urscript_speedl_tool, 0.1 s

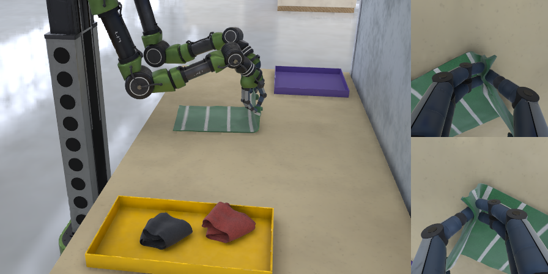R 187 676 1680, 13 99 -1, -88 11 -47, 0, tips 0 -14 145, 12 3 146, -12 4 146. L 198 676 1890, 12 99 -1, 82 -11 -56, 0, tips 0 15 144, 12 -1 145, -12 0 145. Base. Camera 1571, 0 43 90, 100 0 0

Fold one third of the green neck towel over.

speedl(in_tool([-0.119, 0.165, -0.016, 0.60, 0.35, -0.37]), a=5) # right
rq_move(255) # right
set_thumb([0.000, 0.000, 0.000]) # right
set_index([0.000, 0.000, 0.000]) # right
set_middle([0.000, 0.000, 0.000]) # right
speedl(in_tool([-0.117, -0.161, -0.006, -0.54, 0.41, 0.42]), a=5) # left
rq_move(255) # left
set_thumb([0.000, 0.000, 0.000]) # left
set_index([0.000, 0.000, 0.000]) # left
set_middle([0.000, 0.000, 0.000]) # left
set_base([0.000, 0.000, 0.00])
